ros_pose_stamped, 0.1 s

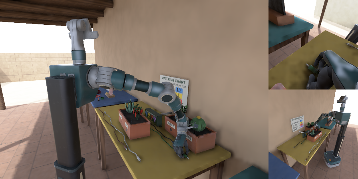R 251 -591 -1, -18 -36 -92, -88 47 -1, 16, tips 17 25 107, 17 69 107, 6 43 74, -10 40 66, -21 39 60. Base. Camera -608 -580 626, 91 35 -23, 36 -93 -1
pose: {position: {x: 0.2514, y: -0.5912, z: -0.0015}, orientation: {x: 0.503, y: -0.840, z: 0.109, w: 0.171}}
gripper: {position: 0.0160}
thumb: {thumb_x: 0.0165, thumb_y: 0.0250, thumb_z: 0.1065}
index: {index_x: 0.0172, index_y: 0.0688, index_z: 0.1074}
middle: {middle_x: 0.0060, middle_y: 0.0433, middle_z: 0.0741}
ring: {ring_x: -0.0099, ring_y: 0.0400, ring_z: 0.0664}
little: {little_x: -0.0215, little_y: 0.0391, little_z: 0.0601}
base: {forward: 0.0000, left: 0.0000, turn_left: 0.000}

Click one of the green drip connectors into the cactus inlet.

pose: {position: {x: 0.2499, y: -0.5909, z: -0.0048}, orientation: {x: 0.504, y: -0.840, z: 0.108, w: 0.171}}
thumb: {thumb_x: 0.0166, thumb_y: 0.0249, thumb_z: 0.1065}
index: {index_x: 0.0170, index_y: 0.0682, index_z: 0.1077}
middle: {middle_x: 0.0059, middle_y: 0.0434, middle_z: 0.0736}
ring: {ring_x: -0.0100, ring_y: 0.0400, ring_z: 0.0666}
little: {little_x: -0.0204, little_y: 0.0391, little_z: 0.0597}
